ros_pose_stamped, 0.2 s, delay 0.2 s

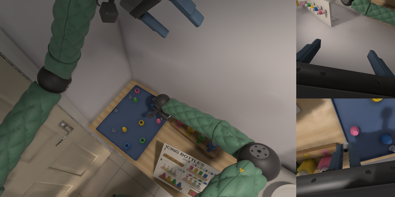R 768 -230 135, 0 0 -100, 48 88 0, 14. L 659 -282 913, 0 -75 -67, 42 61 -68, 110. Base. Camera 335 -315 1169, 46 17 -87, 25 -97 -6
right_pose: {position: {x: 0.7681, y: -0.2305, z: 0.1351}, orientation: {x: -0.248, y: -0.969, z: -0.001, w: 0.000}}
right_gripper: {position: 0.0142}
left_pose: {position: {x: 0.6590, y: -0.2817, z: 0.9131}, orientation: {x: 0.195, y: 0.892, z: -0.399, w: 0.089}}
left_gripper: {position: 0.1100}
base: {forward: 0.0000, left: 0.0000, turn_left: 0.000}

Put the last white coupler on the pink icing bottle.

right_pose: {position: {x: 0.7931, y: -0.3250, z: 0.1471}, orientation: {x: -0.248, y: -0.969, z: 0.000, w: 0.000}}
right_gripper: {position: 0.0002}
left_pose: {position: {x: 0.6589, y: -0.2819, z: 0.9130}, orientation: {x: 0.195, y: 0.892, z: -0.399, w: 0.089}}
base: {forward: 0.0000, left: -0.0001, turn_left: 0.000}
